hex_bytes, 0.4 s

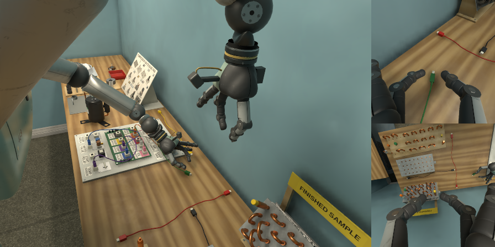R 106 284 445, 0 100 0, -36 0 93, 27, tips 0 -23 145, 23 103 129, 0 21 147, -23 103 129. L 35 737 854, 72 63 -30, -43 6 -90, 31, tips 0 25 145, 23 -103 129, 0 -24 146, -23 -102 130. Base. Camera 807, 3 53 85, 100 -5 0

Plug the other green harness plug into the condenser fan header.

800800800800800800C9B8008008008008008008008008008008008007267E88BA7C180482FC02800800800800800800800800800800800800800800800
